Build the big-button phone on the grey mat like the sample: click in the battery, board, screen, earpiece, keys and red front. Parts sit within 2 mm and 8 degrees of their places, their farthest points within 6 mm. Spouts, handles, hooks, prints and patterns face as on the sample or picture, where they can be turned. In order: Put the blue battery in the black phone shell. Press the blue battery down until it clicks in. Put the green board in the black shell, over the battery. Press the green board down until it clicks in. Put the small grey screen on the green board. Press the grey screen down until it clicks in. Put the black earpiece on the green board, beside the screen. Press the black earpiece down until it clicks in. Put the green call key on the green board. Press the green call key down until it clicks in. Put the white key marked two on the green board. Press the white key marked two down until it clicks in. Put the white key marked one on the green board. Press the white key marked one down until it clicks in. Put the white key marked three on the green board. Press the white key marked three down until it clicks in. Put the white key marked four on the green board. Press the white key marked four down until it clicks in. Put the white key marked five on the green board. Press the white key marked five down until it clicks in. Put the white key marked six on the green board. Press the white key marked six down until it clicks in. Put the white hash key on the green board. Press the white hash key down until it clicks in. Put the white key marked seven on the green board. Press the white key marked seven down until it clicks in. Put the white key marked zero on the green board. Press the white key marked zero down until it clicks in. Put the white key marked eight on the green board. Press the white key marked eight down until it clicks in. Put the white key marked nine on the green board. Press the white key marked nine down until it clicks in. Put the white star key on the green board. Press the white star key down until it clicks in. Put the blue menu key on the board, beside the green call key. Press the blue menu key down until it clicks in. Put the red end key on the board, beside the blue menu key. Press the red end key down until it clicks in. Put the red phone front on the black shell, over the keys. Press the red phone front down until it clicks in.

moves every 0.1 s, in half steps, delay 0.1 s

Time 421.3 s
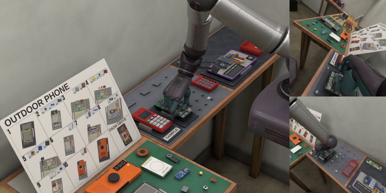C535 R525759585504600497435500424008t517531606i518564608m507543574r490540566l478539560e538636560

R503500500
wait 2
R503496500
R504492501
R511492506503500500500
R520496513506502499500
R536498522512502497500
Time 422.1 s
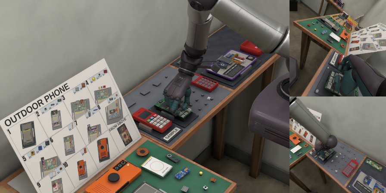C535 R526758586504600498435501424008t517531606i518564608m507543574r490540566l478539560e539635560

R545500530515502497500
R540498526515502497500
R531500519
R517502511506500499500
R509506505
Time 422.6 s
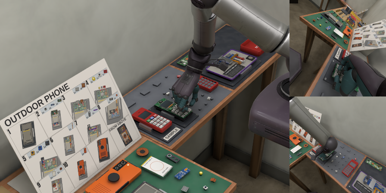C535 R533758591506600507434509426008t517531606i518564608m507543574r490540566l478539560e540633560

hold
hold
hold
Rt500505500i500495500
hold
Ri501495500
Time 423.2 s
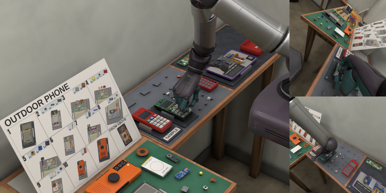C535 R534759592506600508434510426003t517534606i518560608m507543574r490540566l478539560e539634560

Ri501495500
Rt500501500i501495500
Rt500501500i500495500
Rt500502500i500495499
Rt500503500
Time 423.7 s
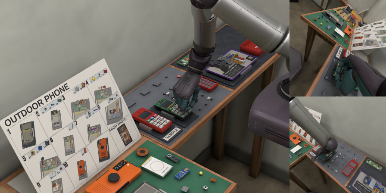C535 R534759592506600508434510426000t517536606i519554608m507543574r490540566l478539560e539634560

R502496501t500503500i500498500
R501486498499500502500t500504500i500499500
R498476496498500503500t500504500
R495480491495500504500t500501499
R490490490494498505500t501502498i501497498m500500499r500500499l501501498
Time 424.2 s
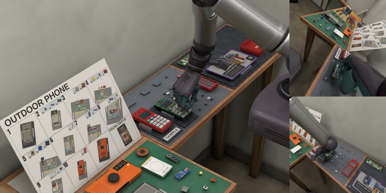C535 R533756591505600507434508425000t517540607i519552608m507543574r490540566l478539560e540632560

R487504485491498508500m500500497r500500498
R485512483490498510500r500500497l501500497
R490518487i500497499m500500497r500500497l500500498
R496520495495500504500t500502499m500500497r500501498l500500498
R500516497r500501498
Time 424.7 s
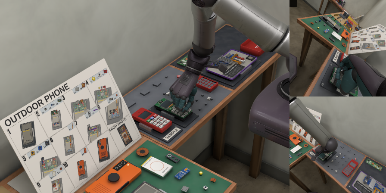C535 R530758588500600501434501424000t518540606i519551608m507543570r491540562l479539556e540634562

Rl500501499
hold
Ri500498499
Rt500502499
hold
Ri500499499
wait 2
R508486509500498500500t500501499i500500499
R518476519500496500500t500497500i499505500m500500502r499500502l500500501
R541480549500490500500t500492500i499510500m500499504r500499504l500500502e505504526
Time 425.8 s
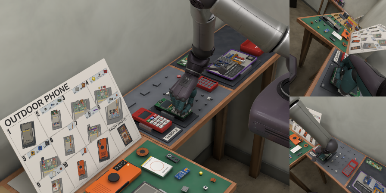C535 R530759588500600500435500424000t517539606i519552607m507543568r491541561l479540555e540634564

R564496577500484500500t500491502i498511501r500499505e503524555
R580508599500480500500t500494500m499500502r500500502l500500502e504542576
R585514606500480500500m499500502r500500502
R581514598500480500500i500501500m500501502
R573514586500482500500m500501502r500500501l500499501
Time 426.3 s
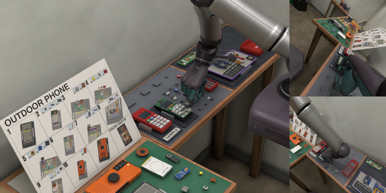C535 R543758604500600500443500418007t517531606i518563608m506543573r490540565l478540558e541639575

R554518564500486500500
R536522542
R520526520500496500500l501499501
R510526507
R503520500
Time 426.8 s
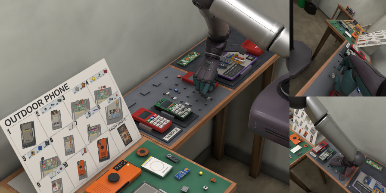C535 R554763618500600500451499413008t517531606i518564608m506544574r490540566l479539559e544648588

hold
hold
hold
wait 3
R502502501500504500500
R502508501500508500500
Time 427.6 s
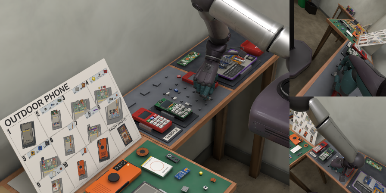C535 R554765618500600500452500413008t517531606i518564608m506544574r490540566l479539560e544649588

R502512501500510500500
R502514501
hold
hold
hold
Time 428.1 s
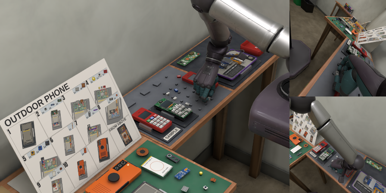C535 R554768618500600500447500415008t517531606i518564608m506544574r490540566l479539560e544651589

hold
Rt500504501i500495500
hold
Rt500504500
Rt501501500i501495500
Rt501499499i501497498m500500499r500500499
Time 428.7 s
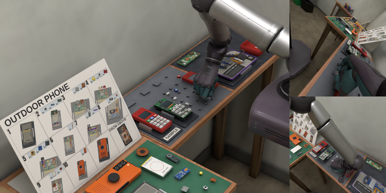C535 R554768618500600500447500415003t517534607i518560609m506544574r490540566l479539560e544651589

R503500500t500502498i501496497m500500497r500500497l500500498
hold
Rt500505498i500496498m500500497r500500497l501500497
R501492498t500504498m500500497r500500497
R501478498t500503499i500497499m500500497r500500497l501500497
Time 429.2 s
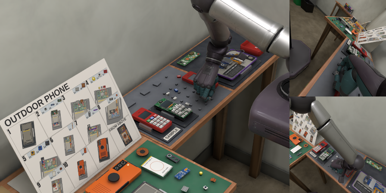C535 R554767618500600500447500415003t518533606i518559608m506544570r490540563l479539557e544651589

R491462485500502500500t500502499m500500497l500501498
R472450464500506500500r500501498
R455452437501508498500
R439464418500512500500l500501500
R431476409500512500500
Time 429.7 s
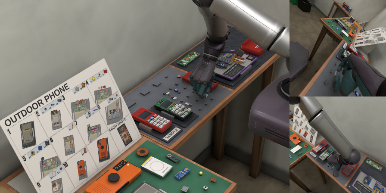C535 R547759609500600500444500417003t518533607i518559608m506544567r491541560l479540555e542641579

R428482407500514500500
R433484410500514500500
R441486419499512502500e492470431
R455494437499508502500
R469506458500506500500
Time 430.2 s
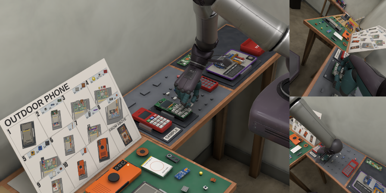C535 R532756591500600500436500423003t518533607i518559608m506544567r491541560l479540555e540633564

R483516477
R495522491
R500518497
R503512500
hold
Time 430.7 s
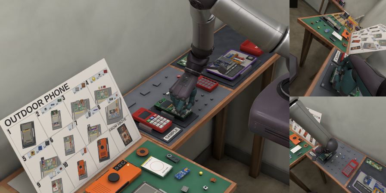C535 R530760588501600500435501424003t518533607i518559608m506544567r491541560l479540555e539635562

hold
hold
hold
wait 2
R502498501500508500500
R502498501500514500500
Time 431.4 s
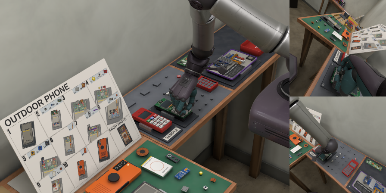C535 R530760588501600500434501425003t518533607i518559608m506544567r491541560l479540555e539635562

hold
R503500500500506500500
hold
hold
hold
Ri500498500m500500501
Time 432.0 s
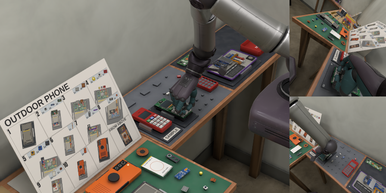C535 R530760588501600500430501428003t518533607i518559608m506544567r491541560l479540555e539635563

Rt500501500i500499500m500500501
Rt500499500i500501500m500500499
Rt500496501i500504500m500500499
Rt500496500i500504500
Rt500499500i499504500m500500503r500500502l500500502
